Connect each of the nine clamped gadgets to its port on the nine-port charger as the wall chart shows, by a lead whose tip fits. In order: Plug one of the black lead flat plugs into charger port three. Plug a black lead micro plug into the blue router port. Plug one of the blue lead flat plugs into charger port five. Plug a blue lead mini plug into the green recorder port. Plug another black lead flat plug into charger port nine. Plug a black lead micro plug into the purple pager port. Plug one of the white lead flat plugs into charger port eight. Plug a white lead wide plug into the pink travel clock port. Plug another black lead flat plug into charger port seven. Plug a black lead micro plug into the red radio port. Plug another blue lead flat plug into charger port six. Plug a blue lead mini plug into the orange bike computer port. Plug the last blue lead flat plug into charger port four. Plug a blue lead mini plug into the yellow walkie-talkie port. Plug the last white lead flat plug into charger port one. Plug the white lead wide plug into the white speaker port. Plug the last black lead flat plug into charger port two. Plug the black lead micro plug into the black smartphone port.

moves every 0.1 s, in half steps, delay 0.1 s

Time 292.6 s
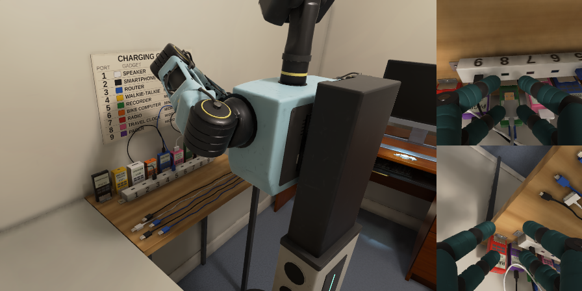C524 R541615528458591505489500401028t519478631i519522631m481518631r481482631e636554503 L493623502463590525432492427017t518517631i519483631m481488630r481516631e471535437

L490538507e491548504
Le497526503
R503498497
hold
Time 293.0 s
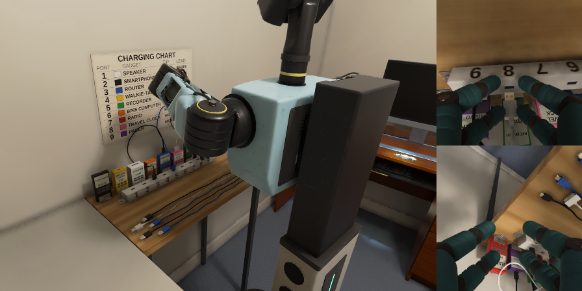C524 R540615528459591505489500401028t519478631i519522631m481518631r481482631e636555503 L491632505463589526432493427017t518517631i519483631m481488630r481516631e469546438

hold
hold
hold
R497498497
hold
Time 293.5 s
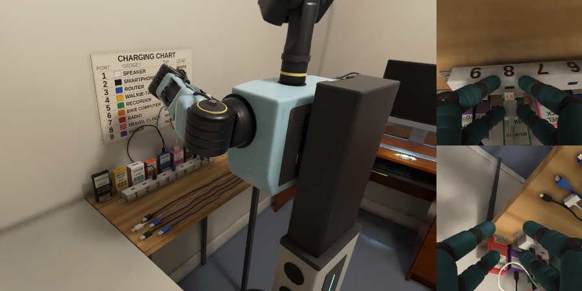C524 R541615528459591505489500401028t519478631i519522631m481518631r481482631e636554503 L491632505463589526432493427017t518517631i519483631m481488630r481516631e468546438

hold
hold
R499498496
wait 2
L499506498495498494500
